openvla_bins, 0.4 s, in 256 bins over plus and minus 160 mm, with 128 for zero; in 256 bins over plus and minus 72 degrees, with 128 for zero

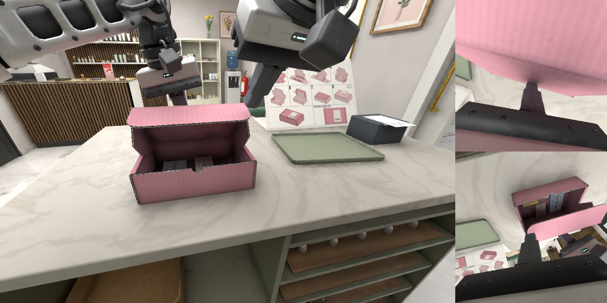R 40 -84 272, -26 47 84, -95 1 -30, 0. L -94 -70 396, 18 78 60, -97 25 -5, 0. Base. Head -12 27. Camera 1122, 0 -89 -45

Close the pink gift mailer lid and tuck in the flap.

70 144 134 123 124 129 0 128 128 128 128 128 128 0 128 128 128 128 128
